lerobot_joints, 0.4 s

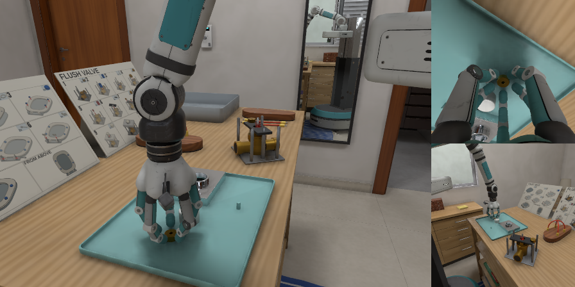R joints -48 60 99 0 21 40, 399 382 27, 0 0 -100, 99 14 0, 35, tips 0 -26 147, 23 -7 147, 15 21 147, -15 21 146, -24 -8 146. Torso joints 872. Base. Camera -31 593 372, 75 -56 -35, -60 -80 -1
{"j1.pos": -48.3, "j2.pos": 59.9, "j3.pos": 98.7, "j4.pos": 0.0, "j5.pos": 21.4, "j6.pos": 40.2, "grip.pos": 22, "thumb_x.pos": 0.0, "thumb_y.pos": -25.6, "thumb_z.pos": 146.6, "index_x.pos": 23.5, "index_y.pos": -7.5, "index_z.pos": 146.6, "middle_x.pos": 15.0, "middle_y.pos": 20.9, "middle_z.pos": 146.7, "ring_x.pos": -15.0, "ring_y.pos": 20.8, "ring_z.pos": 146.0, "little_x.pos": -23.8, "little_y.pos": -7.6, "little_z.pos": 146.4, "t1.pos": 871.8, "forward.pos": 0.0, "left.pos": 0.0, "turn_left.pos": 0.0}

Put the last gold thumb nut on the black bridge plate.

{"j1.pos": -48.3, "j2.pos": 60.7, "j3.pos": 98.3, "j4.pos": 0.0, "j5.pos": 20.9, "j6.pos": 40.2, "grip.pos": 19, "thumb_x.pos": 0.0, "thumb_y.pos": -21.2, "thumb_z.pos": 146.2, "index_x.pos": 18.6, "index_y.pos": -6.3, "index_z.pos": 146.4, "middle_x.pos": 12.0, "middle_y.pos": 17.2, "middle_z.pos": 146.3, "ring_x.pos": -13.0, "ring_y.pos": 17.8, "ring_z.pos": 146.7, "little_x.pos": -19.0, "little_y.pos": -6.5, "little_z.pos": 146.2, "t1.pos": 871.8, "forward.pos": 0.0, "left.pos": 0.0, "turn_left.pos": 0.0}
